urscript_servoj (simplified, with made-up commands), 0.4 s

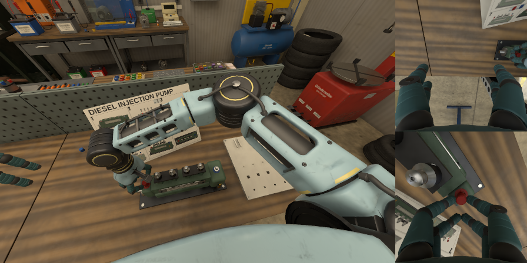R joints 96 -14 -104 85 98 -75 -46, 324 153 118, 0 0 -100, -79 61 0, 17, tips 19 -16 131, 19 17 132, -19 7 128, -19 -8 128. L joints 118 97 -89 124 -75 116 -59, 316 398 306, 0 0 -100, 0 -100 0, 112, tips 19 66 131, 19 -66 131, -19 -66 131, -19 66 131. Torso joints 783. Base. Head -13 52. Camera 126 -14 597, 60 -14 -78, -22 -98 0
right: servoj([1.6788, -0.2359, -1.8147, 1.4797, 1.7071, -1.3141, -0.7989])
right: rq_move(217)
right: set_thumb([0.019, -0.016, 0.131])
right: set_index([0.019, 0.017, 0.132])
right: set_middle([-0.019, 0.007, 0.128])
right: set_ring([-0.019, -0.008, 0.128])
left: servoj([2.0674, 1.6864, -1.5584, 2.1704, -1.3173, 2.0177, -1.0296])
left: rq_move(0)
left: set_thumb([0.019, 0.066, 0.131])
left: set_index([0.019, -0.066, 0.131])
left: set_middle([-0.019, -0.066, 0.131])
left: set_ring([-0.019, 0.066, 0.131])
set_torso([0.783])
set_base([0.000, 0.000, 0.0000])
set_head([-0.2213, 0.9000])

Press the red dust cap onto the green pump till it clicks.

right: servoj([1.7164, -0.2326, -1.8007, 1.4844, 1.7417, -1.3229, -0.8047])
right: rq_move(201)
right: set_thumb([0.019, -0.019, 0.131])
right: set_index([0.019, 0.020, 0.132])
right: set_middle([-0.019, 0.017, 0.129])
right: set_ring([-0.019, -0.017, 0.129])
left: servoj([2.0684, 1.6857, -1.5573, 2.1700, -1.3161, 2.0193, -1.0290])
set_base([0.000, 0.000, -0.0001])
